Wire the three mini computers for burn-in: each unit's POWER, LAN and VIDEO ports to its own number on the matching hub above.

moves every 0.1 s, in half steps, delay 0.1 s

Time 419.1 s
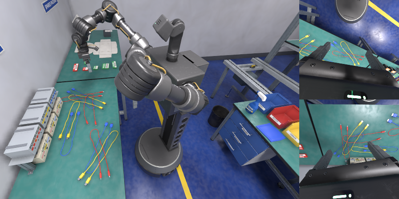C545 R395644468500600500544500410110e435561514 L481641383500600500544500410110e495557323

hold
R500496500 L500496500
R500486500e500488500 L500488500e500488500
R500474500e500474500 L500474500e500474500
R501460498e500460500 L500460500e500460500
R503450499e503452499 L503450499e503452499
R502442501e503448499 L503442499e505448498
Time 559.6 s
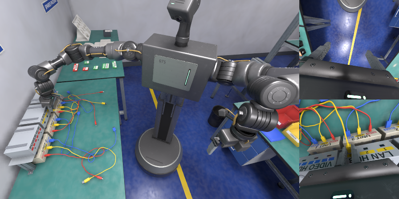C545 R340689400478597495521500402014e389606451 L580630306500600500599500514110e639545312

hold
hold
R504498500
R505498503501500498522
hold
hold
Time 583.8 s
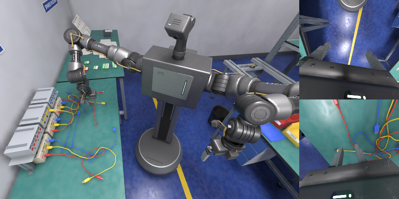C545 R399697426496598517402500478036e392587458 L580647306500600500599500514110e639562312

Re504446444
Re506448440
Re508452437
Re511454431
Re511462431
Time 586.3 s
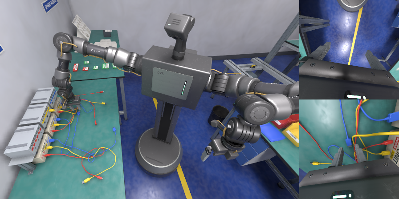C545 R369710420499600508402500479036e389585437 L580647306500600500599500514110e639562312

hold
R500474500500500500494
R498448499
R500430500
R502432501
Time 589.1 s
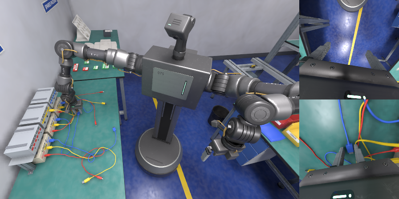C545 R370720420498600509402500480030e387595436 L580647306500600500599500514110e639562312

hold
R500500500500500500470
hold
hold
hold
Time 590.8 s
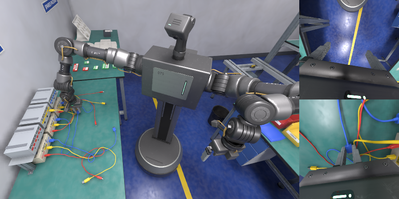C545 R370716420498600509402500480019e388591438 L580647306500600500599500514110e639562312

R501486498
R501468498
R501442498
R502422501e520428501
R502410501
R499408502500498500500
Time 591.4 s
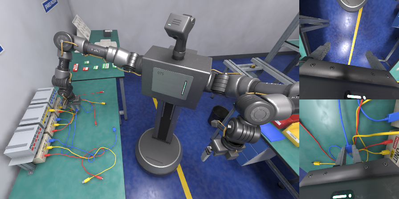C545 R370704419498600508402500480019e391578438 L580647306500600500599500514110e639562312

R491424509500484500500
R479442518501466498500
R470460527503446499500
R461468532500432500500
R457478534500426500500
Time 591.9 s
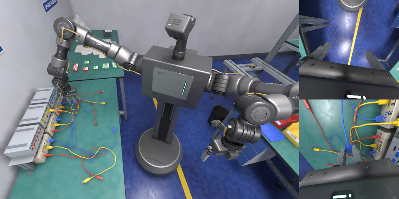C545 R367689422497600508408500460019e396567439 L580647306500600500599500514110e639562312

R455484535500424500500
R451488538502422501500
R448492539500424500500
R445496537500424500500e496508495
R445500537499424502500e492512464
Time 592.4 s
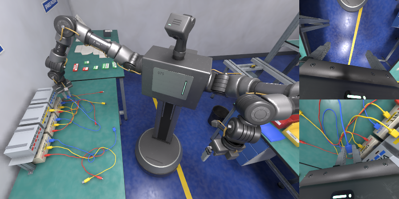C545 R355685431493600505450500413019e398564440 L580647306500600500599500514110e639562312

R447502533499430502500e487522412
R453504530499436502500e482544383
R458506524500444500500e477572398
R458514525500450500500e474586437
R458518528500464500500e475578483
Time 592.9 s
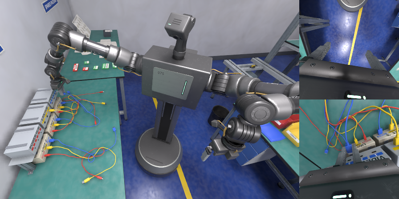C545 R343686439491600500505500400019e394573421 L580647306500600500599500514110e639562312

R463520528e480554517
R473516522e486534527
R486508511
hold
R501498498500500500500
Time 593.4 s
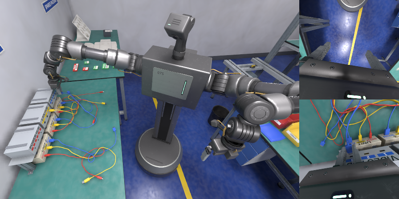C545 R335690444491600498521500402019e390585422 L580647306500600500599500514110e640562312

hold
hold
hold
R500500500
hold
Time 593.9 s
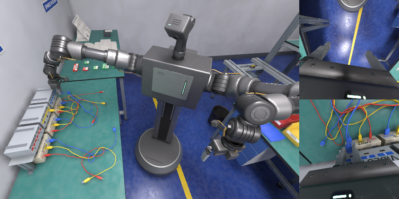C545 R335690444492600498521500402019e390585422 L580647306500600500599500514110e639562312

R496500498500498504500
R493500496498498508500
R494500499
R496500500
hold
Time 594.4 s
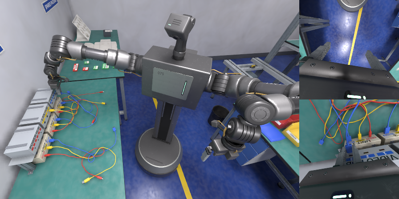C545 R334690444488599497522500402019e390585422 L580647306500600500599500514110e639562312

hold
hold
R498498499
R496498498
R490498497
R488498498
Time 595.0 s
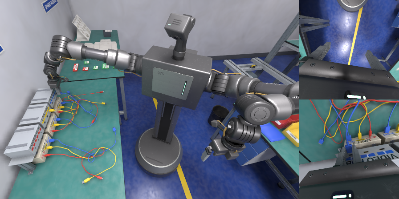C545 R333690444488599497522500402019e390585422 L580647306500600500599500514110e639562312

R484498496
R480498494
R475498496500500504500
R470498493498500508500
R470498493
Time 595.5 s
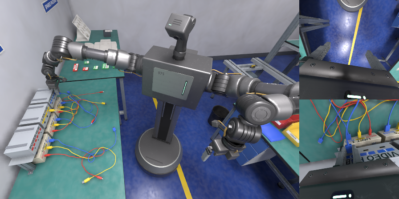C545 R331690443490599498522500402019e389587424 L581647306500600500599500514110e639562312

R479498496
R489498499499500506500
R499498502500500504500
R504498502
hold
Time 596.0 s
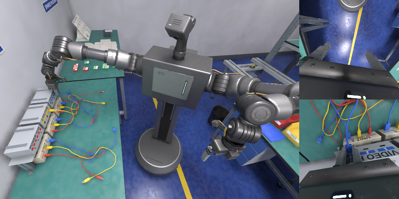C545 R331690443489599497522499402019e389587424 L580647306500600500599500514110e640562312

hold
hold
R502498501500500500517
R503498504 L500500500
hold
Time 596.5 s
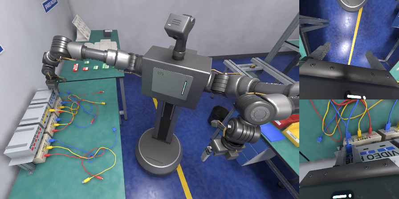C545 R331690443488599497522500402019e389586423 L580647306500600500599500514110e640562312

R502498501
R501492498
R505480498
R515474501500508500500 L503500499
R526476502500524500500
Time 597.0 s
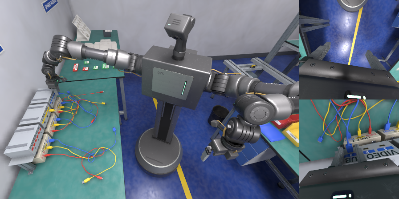C545 R331687443488599497521500402036e390583422 L580647306500600500599500514110e639562312

R536484505500542500500
R543490504500560500500
R548496507502570501500
R551500506501574503500
R554502508501574503500
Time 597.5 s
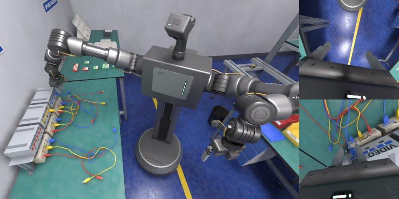C545 R341684445487599503478500402036e394575417 L580647306500600500599500514110e640562312

R557504507501576503500e515464497
R558506505502574501500e514466503
R560510506502572501500e511474501
R560512506502572501500e508484497
R558516505502574501500e505490498
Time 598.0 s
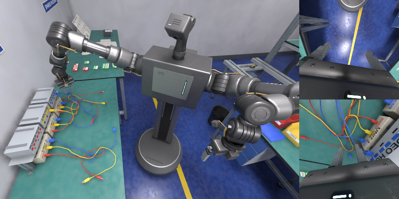C545 R355686446489599512424500435036e397567416 L580647306500600500599500514110e640562312

R558520505502574501500e502498501
R562522507503574499500
R563524505503574499500
R563524505503574499500
R561526505502576501500
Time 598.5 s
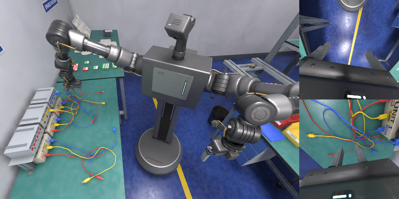C545 R368691447497599517401500486036e397567417 L580647306500600500599500514110e640562312

R563526505502576501500e492508523
R563528504501576498500e491512522
R563526504501574498500
R562528503501574498500
R560528502503574499500
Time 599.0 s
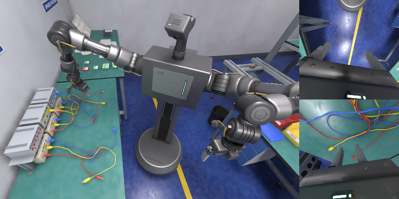C545 R384697448509598516412500548036e395569423 L580647306500600500599500514110e640562312

R560528502501574498500
R560526502501574498500e491518538
R558524501501574498500e491520538
R558524501502576496500e492522541
R555524499500576496500e492522545
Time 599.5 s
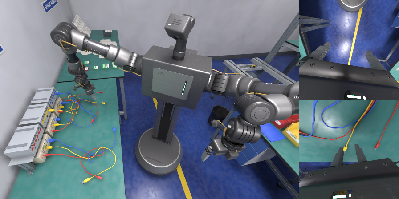C545 R398704449518598509457500590036e393573433 L580647306500600500599500514110e640562312

R550524499499574497500
R545520501501566498500
R538518500501554498500
R528512499500534500500 L500500500
R516506499500516500500
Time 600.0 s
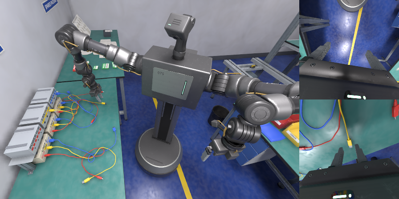C545 R410709448522597497513500599036e392578443 L580647306500600500599500514110e640562312

hold
hold
hold
R501528503500492500500
R503554504500486500500
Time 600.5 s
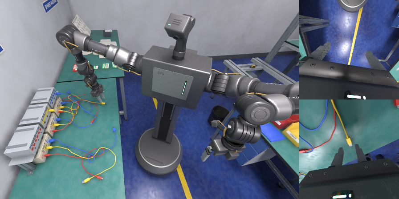C545 R412710448522597496520500598036e392579445 L580647306500600500599500514110e639562312

R503562504
R502546501
R500526500
hold
hold
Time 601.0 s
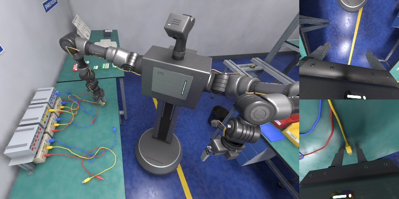C545 R412721449522597497515500599036e390591450 L580647306500600500599500514110e640562312

hold
hold
R500500500500500500464
hold
hold
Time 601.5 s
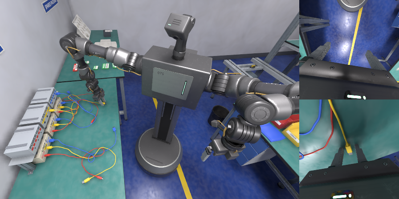C545 R412721449522597497515500599032e390591450 L580647306500600500599500514110e640562312

hold
hold
hold
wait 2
R500492500
R500476500
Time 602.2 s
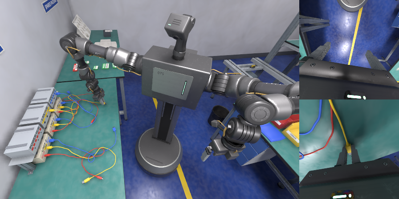C545 R412721449522597497515500599014e390591450 L580647306500600500599500514110e639562312

R495462493500508500500
R484456478498522499500
R474456464500542500500
R464458452500558500500e511454483
R456460446500570500500
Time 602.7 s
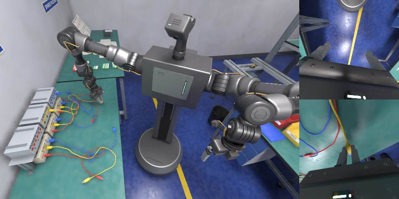C545 R409712444521598493533500594014e391582447 L580647306500600500599500514110e639562312

R452462441498574499500
R449464437500574500500
R450464436500574500500
R448466435500574500500e512470495
R446466436499574502500e511472492
